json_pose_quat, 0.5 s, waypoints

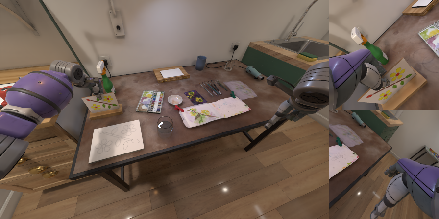R 309 -499 193, 0 0 -100, 17 -98 0, 96, tips 15 -12 123, 21 106 124, 4 106 125, -13 107 122. L 725 177 129, -1 6 -100, -98 17 2, 0, tips 15 -39 124, 20 -54 126, 4 -52 125, -13 -49 121. Base. Camera 176 -22 522, 66 -19 -72, -28 -96 0
{"right": {"position": [0.309, -0.499, 0.193], "rotation": [0.001, 0.996, 0.087, -0.002], "gripper": 0.096, "thumb": [0.015, -0.012, 0.123], "index": [0.021, 0.106, 0.124], "middle": [0.004, 0.106, 0.125], "ring": [-0.013, 0.107, 0.122]}, "left": {"position": [0.725, 0.177, 0.129], "rotation": [0.015, -0.643, 0.766, 0.024], "gripper": 0.000, "thumb": [0.015, -0.039, 0.124], "index": [0.020, -0.054, 0.126], "middle": [0.004, -0.052, 0.125], "ring": [-0.013, -0.049, 0.121]}, "base": [0.000, 0.000, 0.000]}

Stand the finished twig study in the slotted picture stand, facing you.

{"left": {"position": [0.725, 0.177, 0.116], "rotation": [0.014, -0.643, 0.765, 0.024], "thumb": [0.015, -0.056, 0.117], "index": [0.020, -0.042, 0.121], "middle": [0.005, -0.047, 0.123], "ring": [-0.013, -0.047, 0.121]}}
